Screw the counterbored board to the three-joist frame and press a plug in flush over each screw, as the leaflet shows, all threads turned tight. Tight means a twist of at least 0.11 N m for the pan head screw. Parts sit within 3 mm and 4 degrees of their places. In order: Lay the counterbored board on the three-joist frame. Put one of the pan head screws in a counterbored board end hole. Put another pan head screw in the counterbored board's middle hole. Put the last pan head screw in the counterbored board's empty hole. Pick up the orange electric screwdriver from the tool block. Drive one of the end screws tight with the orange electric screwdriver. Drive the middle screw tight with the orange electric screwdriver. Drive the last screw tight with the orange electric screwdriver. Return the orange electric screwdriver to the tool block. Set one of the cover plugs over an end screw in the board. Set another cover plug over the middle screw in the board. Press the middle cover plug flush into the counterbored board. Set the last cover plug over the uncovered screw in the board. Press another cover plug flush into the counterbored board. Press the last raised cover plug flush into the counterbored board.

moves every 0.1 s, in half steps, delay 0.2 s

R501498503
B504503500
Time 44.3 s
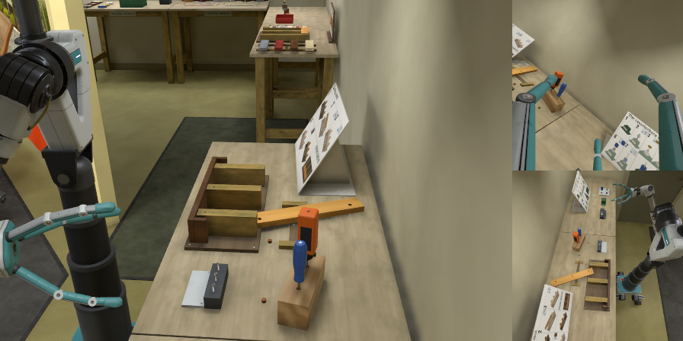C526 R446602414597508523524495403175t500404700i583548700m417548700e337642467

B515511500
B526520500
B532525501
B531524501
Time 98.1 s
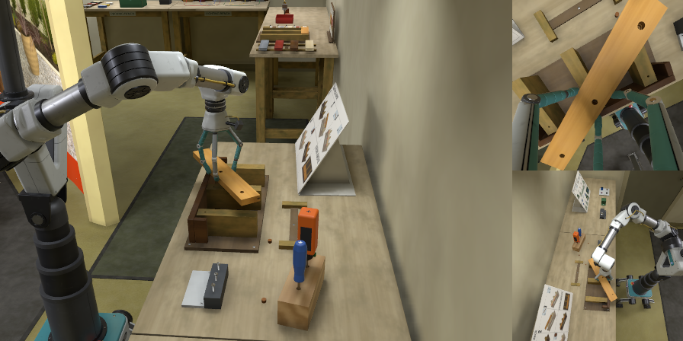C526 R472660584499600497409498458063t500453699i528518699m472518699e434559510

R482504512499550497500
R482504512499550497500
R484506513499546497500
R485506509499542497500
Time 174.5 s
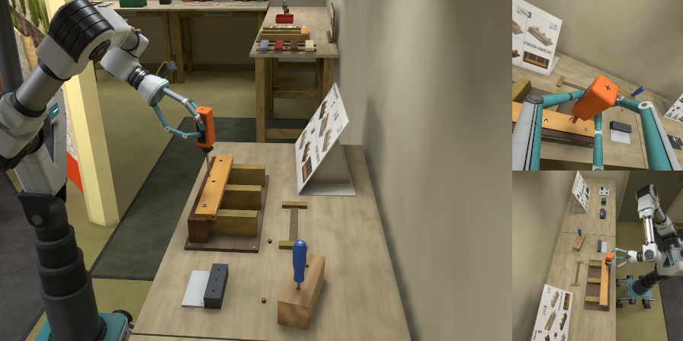C526 R465615561577557472467498406034t500464698i507514695m484511697e416536502

R494540456497522497500e492488525
R494528478497514497500e492486525
Re494492515
hold
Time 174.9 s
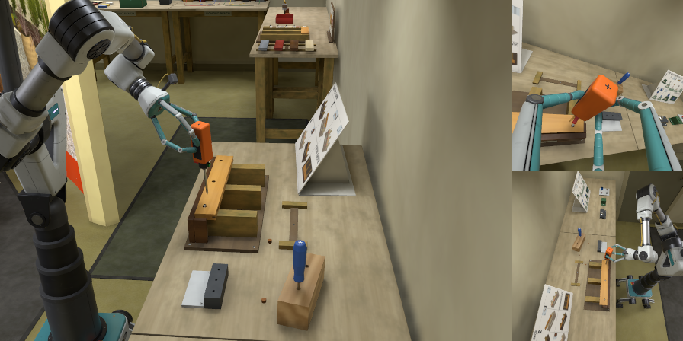C526 R464621549572555458451498413034t500465698i507514696m484511697e416536502

hold
Ri493468490m514477491
hold
hold
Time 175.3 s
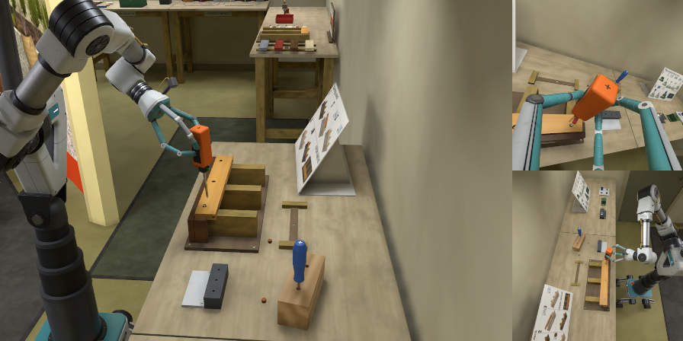C526 R464622548571555456449498414034t500464698i507514696m484511697e415535505

hold
hold
Rm515477491
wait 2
R497502503497500501500
R495506502494500504500
R495508502491500505500
R495508502491500505500i494468491m516477491
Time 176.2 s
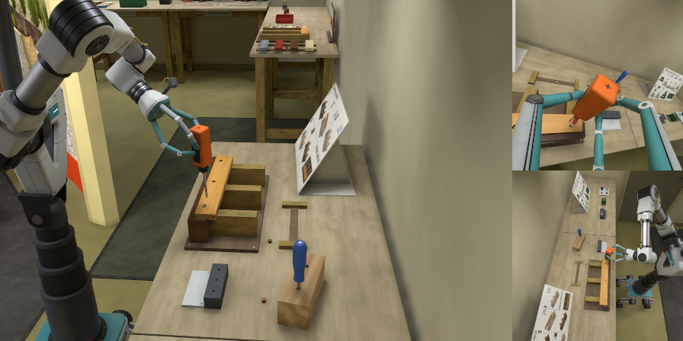C526 R464622548571555456449497414034t500465698i507514696m485511697e415535505

R495506502494500504500
hold
hold
hold
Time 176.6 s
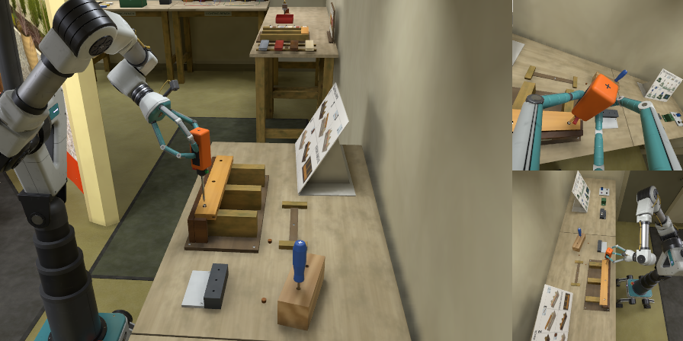C526 R463624548570555454449492414034t500465698i508514696m485512697e416536507

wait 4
R501496503
R505496504
R505500504
R501502503
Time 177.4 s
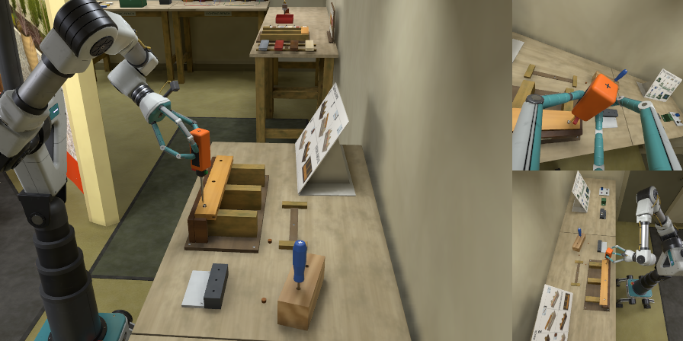C526 R463624548569555454449491414034t500465698i508514696m486512697e416536507

R498504504
R497504503
hold
R497502503
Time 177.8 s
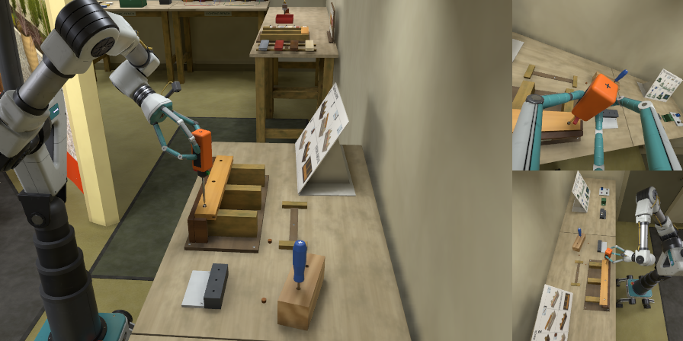C526 R464625548569555454449491414034t500465698i508514696m486512697e417536507

Ri495468491m516477491
hold
hold
hold
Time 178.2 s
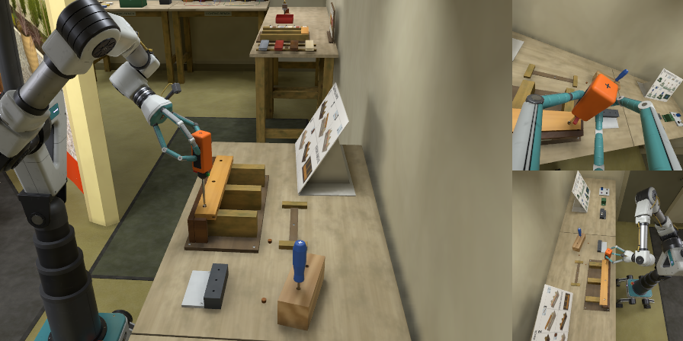C526 R464626548569555454449491414034t500465698i508514696m486512697e417537508

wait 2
R497498503
R497502503
R497504503
R497504501
R497504501
hold
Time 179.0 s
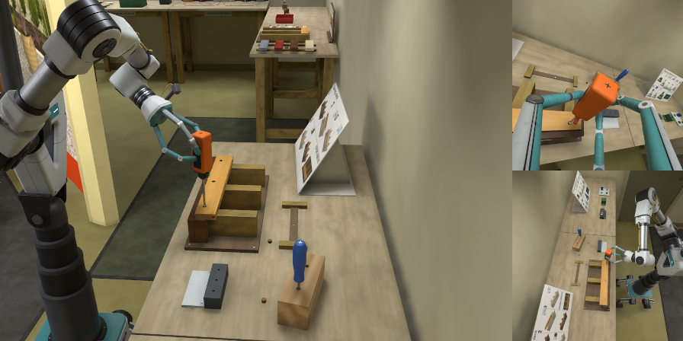C526 R464626548570555454449492414034t500465698i509513696m487512697e418537508

R497504501
R497504501
R497506501
hold
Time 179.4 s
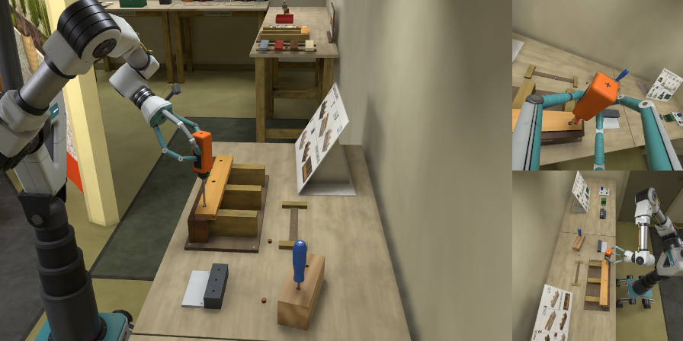C526 R464626548570555454449492414033t500465698i510513696m488512697e418537508

R497506501
R497506501i491468490m512476492
hold
R497508501
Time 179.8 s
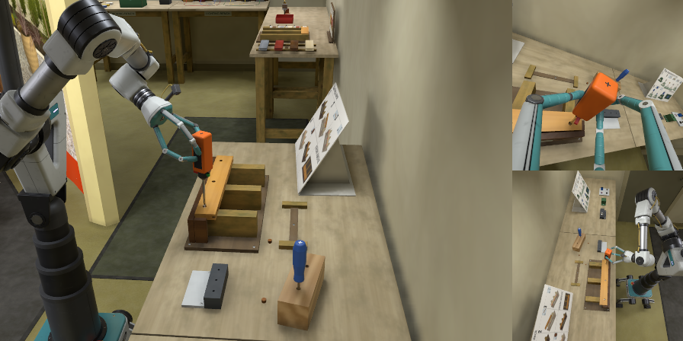C526 R464627548570555454449493414033t500465698i511513696m488512697e418537508

hold
hold
R496508500
hold
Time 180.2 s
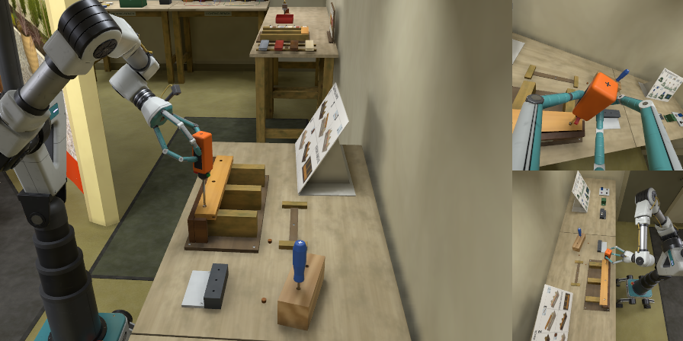C526 R464627548570554454449493414033t500464698i511513696m488512697e418537508

R496508500
R497508501
hold
R497508501i491469490m511475492
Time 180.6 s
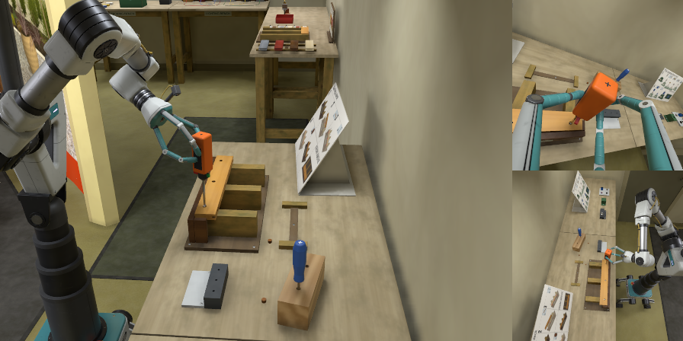C526 R464627548570554454449493414033t500464698i511513696m488512697e418538509

hold
R498508499
R498508499
hold
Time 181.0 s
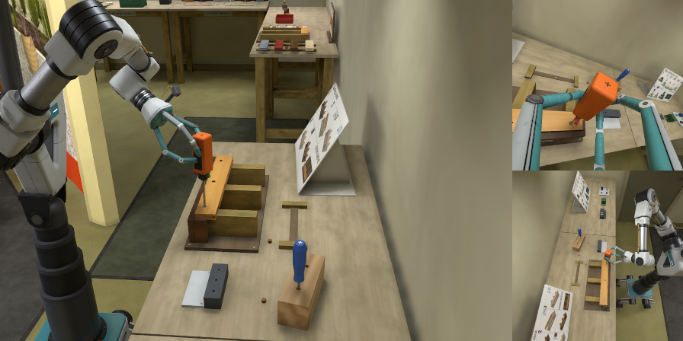C526 R464628548570554454449493414033t500465698i511513696m488512697e419538509

R496508500
R496508500
R497508501
R497508501m510475492
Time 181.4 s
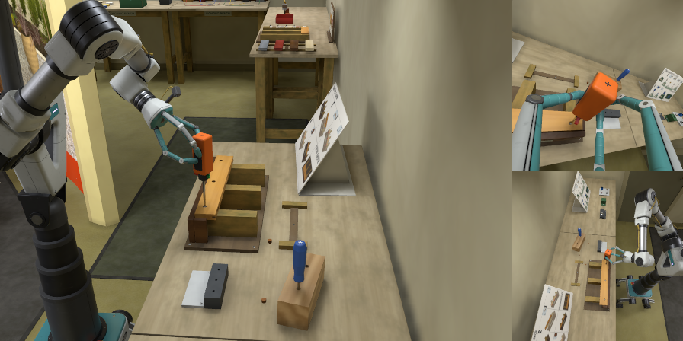C526 R464628548570555454449493414033t500465698i511513696m488512697e419538509

R498508499
R498508499
R497508501
R497508501
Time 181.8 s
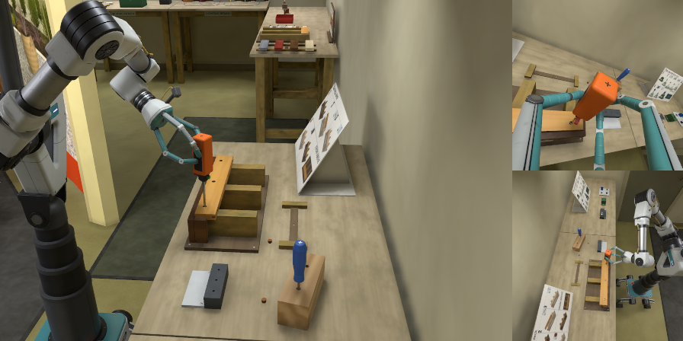C526 R464628548570554454449493414033t500464698i511513696m488512697e419538509

R497508501
hold
R498508499
R498508499
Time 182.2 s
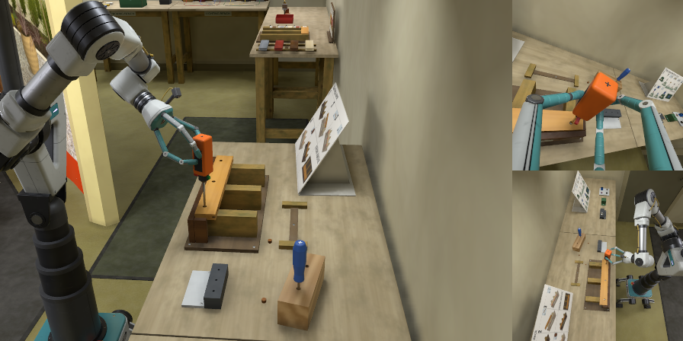C526 R464629548570555454449493414033t500465698i511513696m488512697e419538509

R496508500
R496508500
R497508501
R497508501
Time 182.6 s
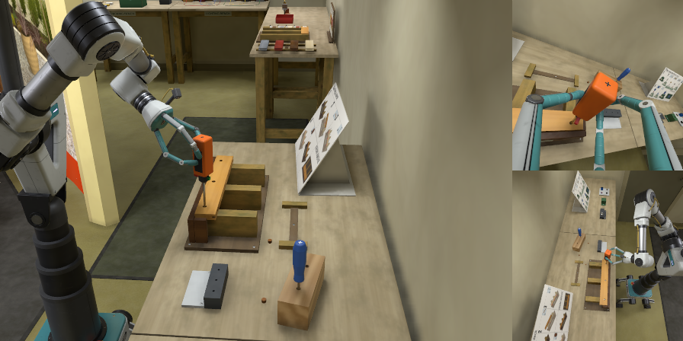C526 R464629548570555454449493414033t500464698i511513696m488512697e420539509

R498508499
R498508499
R497508501i490469490m509475493
R497508501
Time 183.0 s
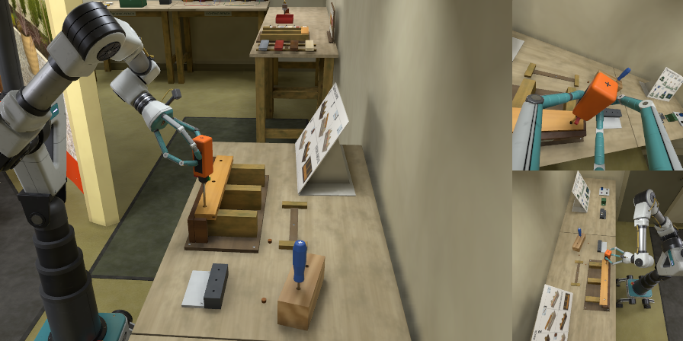C526 R464630548570555454449493414033t500464698i511513696m488512697e420539510

R497508501
hold
hold
hold
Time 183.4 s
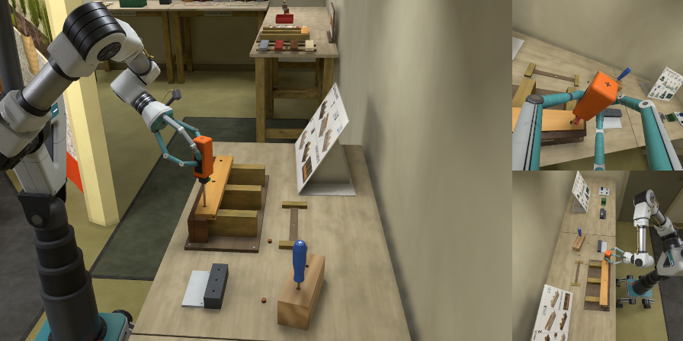C526 R464630548570555454449493414034t500465698i511513696m488512697e420539510

hold
Rt500543486i488469489m508473492
hold
hold
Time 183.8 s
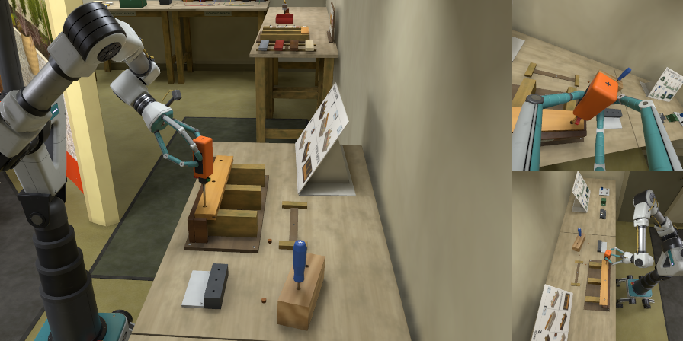C526 R464630548570555454450493414034t500465697i512513697m489513698e420539510

Rt500539489i473478484m526478483
hold
Rt500538490i472476483m523475483
hold
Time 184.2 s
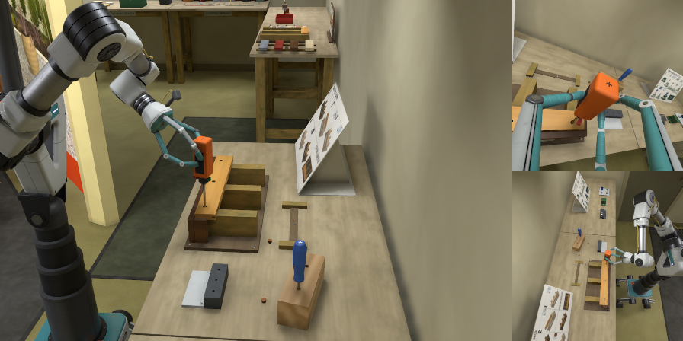C526 R464631549571555456451493413034t500467697i513515698m491515698e420539509

Ri473474483m521473484
hold
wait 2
Rm521472484
hold
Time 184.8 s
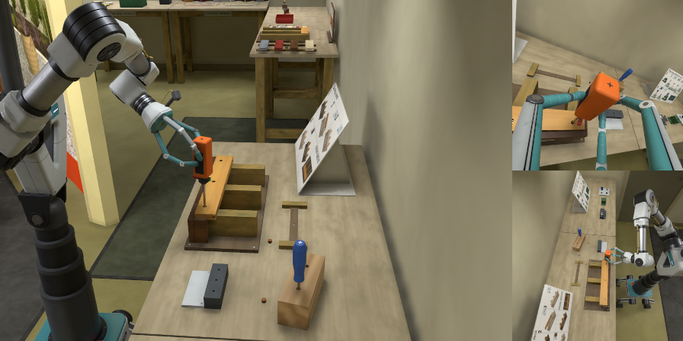C526 R464631549571555456451493413034t500467697i512515697m492516697e420539509

hold
R496498498
R496494498497504503500
R497492497497498503500i474473483m520471484
R495494496497492501500
R496494494496480500500
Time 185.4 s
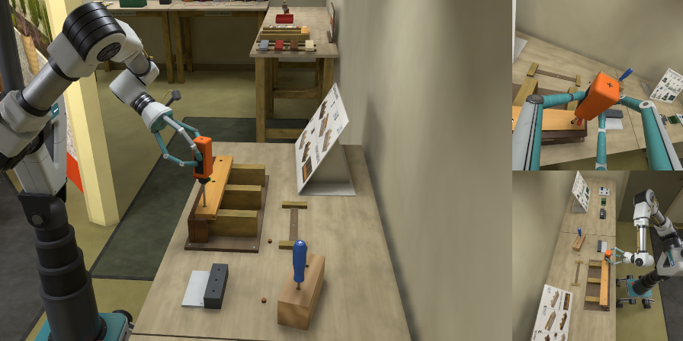C526 R464631549571555456451493413034t500467697i511515697m491516697e420539509

R497494492496470500500i475477485m525477484
R496494494497470501500e480492449
R495494496498476499500i479477487
R496492498498486499500i481475488m528477484
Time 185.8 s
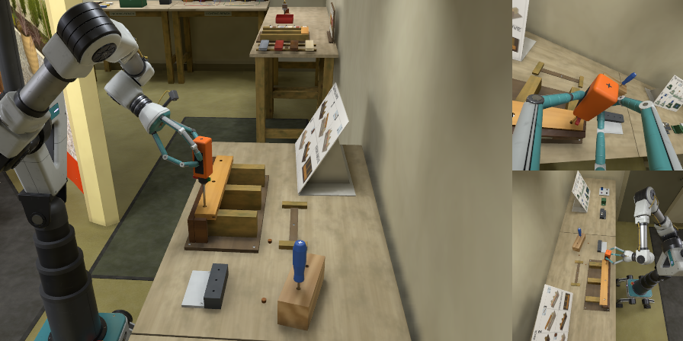C526 R465630548575555463461492408033t500466697i509515696m489514697e418538503

R497486501
R498470504
R498456504
R498456504500508500500t500538489i482474488
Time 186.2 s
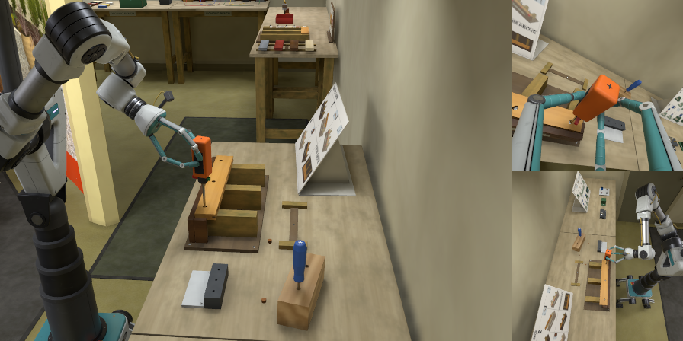C526 R465629548579555471471492405033t500467698i507516696m489515697e415537498

R498466506500516500500
R501478507500528500500
R503484508498534499500i481473487m525477485
R504486506498532499500
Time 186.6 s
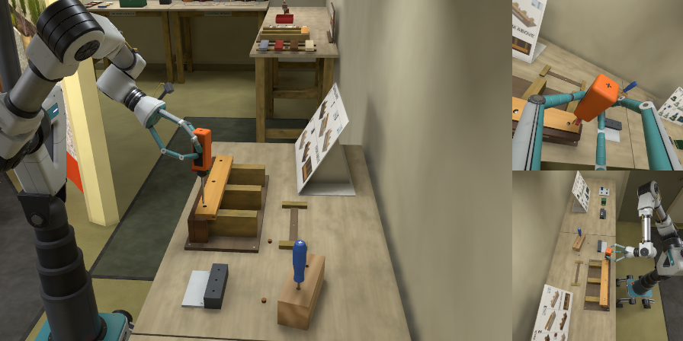C526 R465623547578555469468492406033t500467698i508516696m490515696e413535496

R509484499500524500500
R523478481e494500482
R545474460501502498500e488502445
R567476437501496498500e484508413
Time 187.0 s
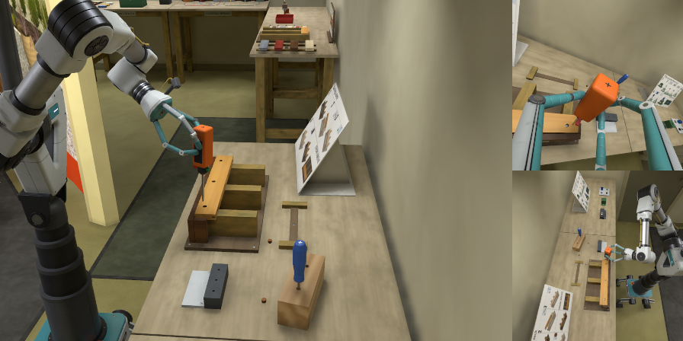C526 R466621547571555456452491413033t500467698i508516696m490515696e415535504

R587480421501492498500e484520396
R597488412500490500500t500539488i482473488m524477487e483528389
R602492410500488500500e482536391
R603498408501488498500e482540395
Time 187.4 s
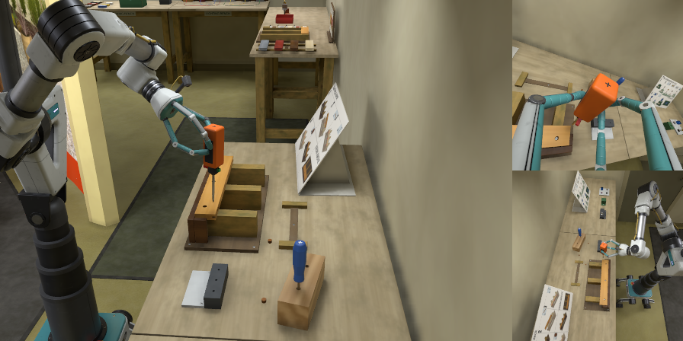C526 R475618538571555456452492413033t500467698i508516696m490515696e413536493

R600500409501488498500e482544402
R600504409501488498500e483548409
R600508409501488498500e485550416
R602512410501488498500e486552423
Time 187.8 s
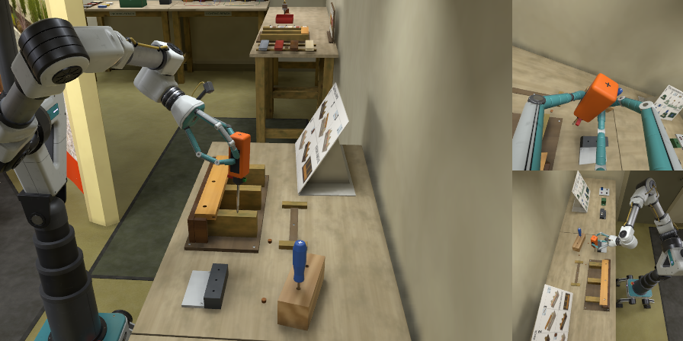C526 R493618523574555461458492410033t500467698i508515696m490515696e410542476

R600516409499488497500t500539487i482472488m523477487e490554431
R600520409499488497500e496568431
R599524411499488497500e501580434
R593530415500490496500e507576447
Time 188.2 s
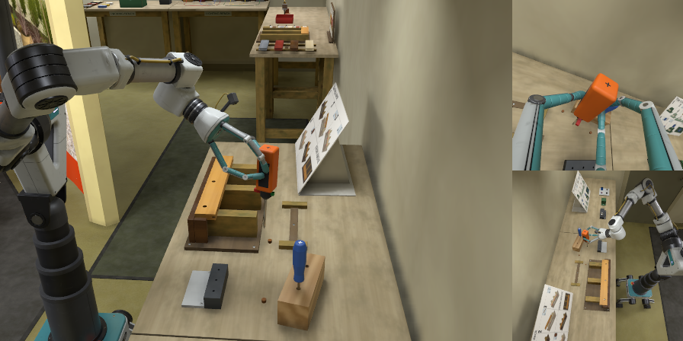C526 R510620508576555466464493407033t500467698i509515696m490515696e408550464

R583534424500492496500e507562462
R562536443499492497500
R540532465i483471488
R519522484
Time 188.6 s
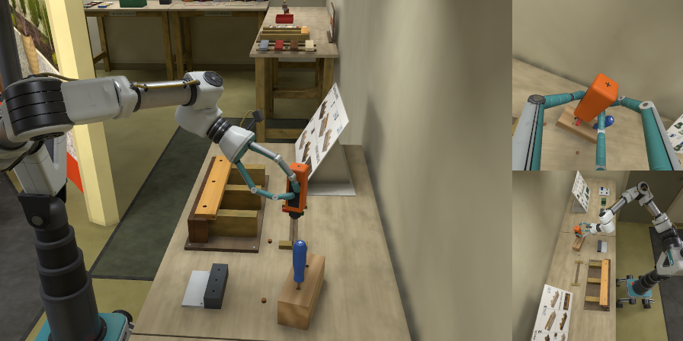C526 R526626494579554470469493405033t500467698i509515696m490515696e408561455

hold
R500500500501500498500
hold
R497496503
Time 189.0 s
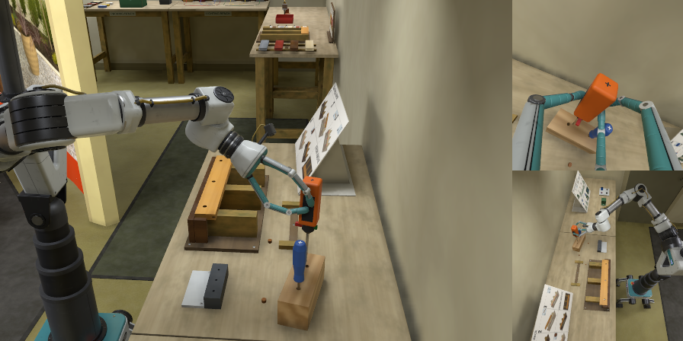C526 R532631489579554472471492405033t500467698i509515696m490515696e410565454

hold
Rt499540487m522477488
hold
hold
Ri484470488
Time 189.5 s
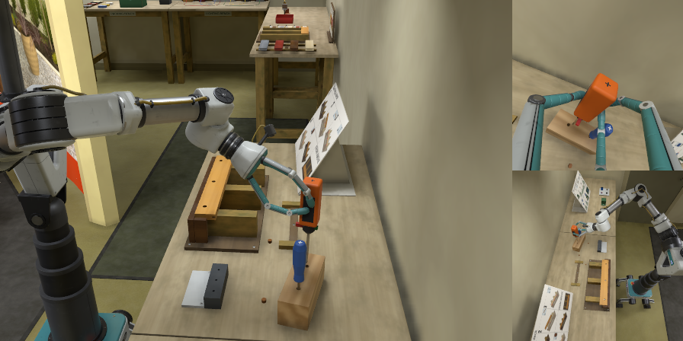C526 R532631489580554472471493405033t500467698i509515696m490515696e410565454

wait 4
R497494503
Rt499541486m521477489
hold
hold
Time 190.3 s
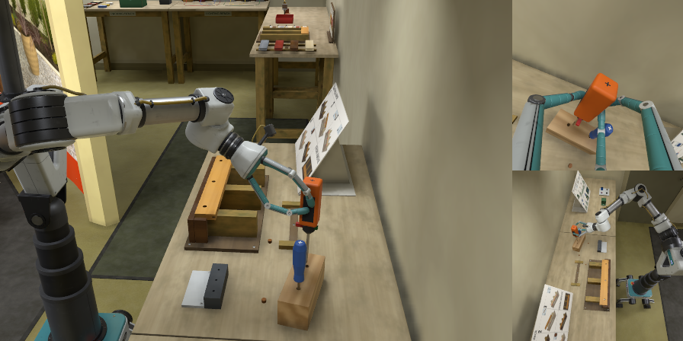C526 R532631489580554472471493405033t500467698i509515696m491515696e410565454

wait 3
R495500502504500500500
R492504503507500499500t499541486i485470489
R492508503510500497500
R492510503508500497500
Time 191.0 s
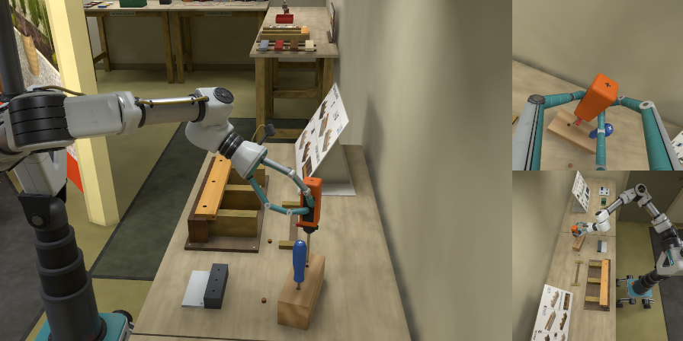C526 R532631489580554473471494404033t500467698i509515696m490515696e409565453

R494512504506500496500
R496514505
R497518503
R497524503
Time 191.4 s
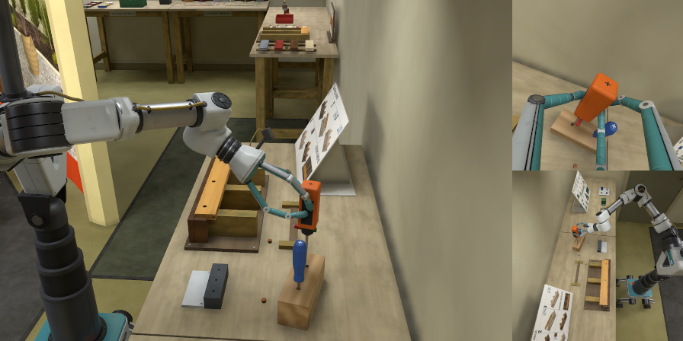C526 R531633489581554475471498404033t500467698i510515696m491515696e409567452

R497538503500500500500i484470488m520477489
R497554503e514522502
R497562503e516524502
R497560503e516524502
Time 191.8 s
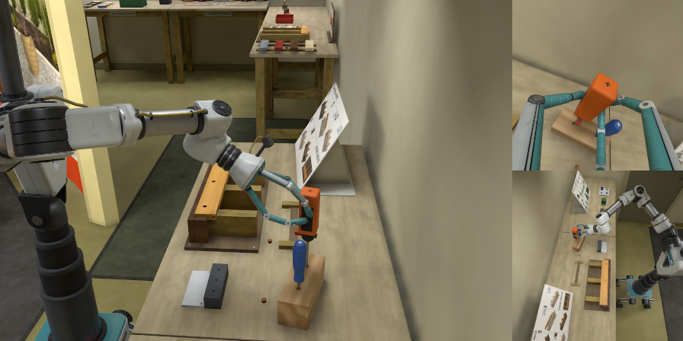C526 R531639489581553475471499404033t500467698i510515696m491515697e410569451

R497548503
R497534503t499532491i484482492m516485493
R497518503t500511498i496492498m505494498
R497506503t500499500i501500500m500499500
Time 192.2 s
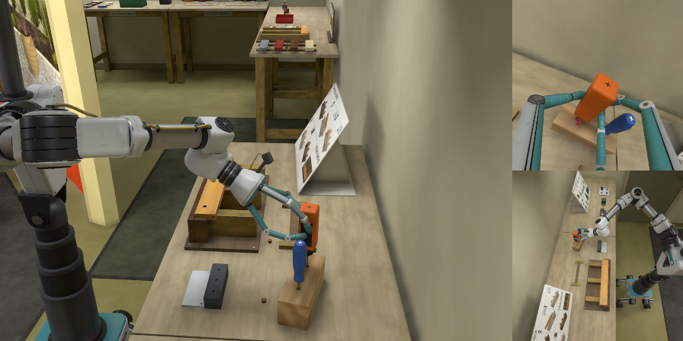C526 R531649489581553475471499404033t500467698i510515696m490515697e412572452

Rt500498500m499500500
Rt500499500i502500500
R497496503t500499500i502500500m499501500
Rt500495500i509502501m493502500
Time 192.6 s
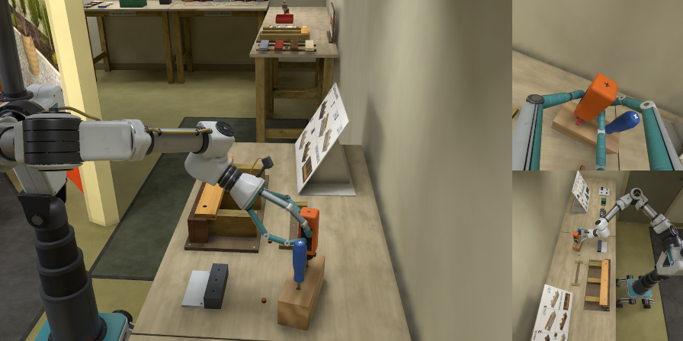C526 R531651489581553475471499404038t500464698i511517697m488516697e413574452

Rt500487501i524507502m479506501
Rt500483501i526508502m475508502
Rt500489500i519505501m480506501
Rt500497500i508502501
